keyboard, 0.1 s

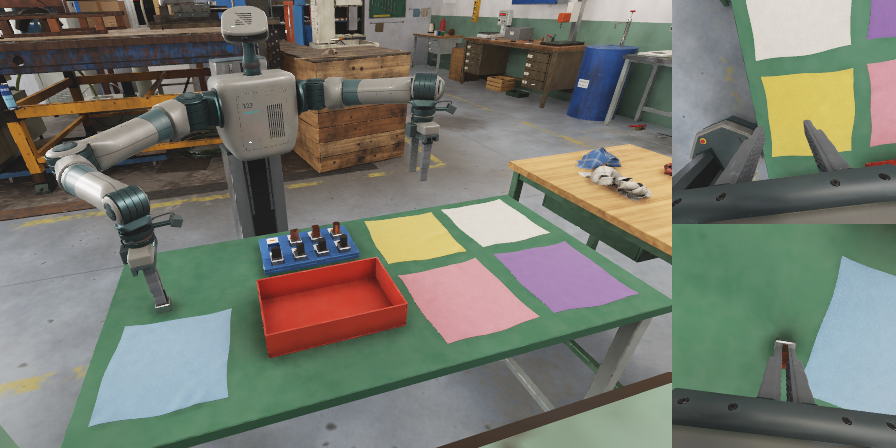R -453 613 701, 0 100 0, 36 0 -93, 8. L 246 465 1096, 0 100 0, 27 0 -96, 63. Base. Camera 653, -1 51 86, 100 3 0

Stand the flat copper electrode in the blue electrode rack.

R> r5 x7
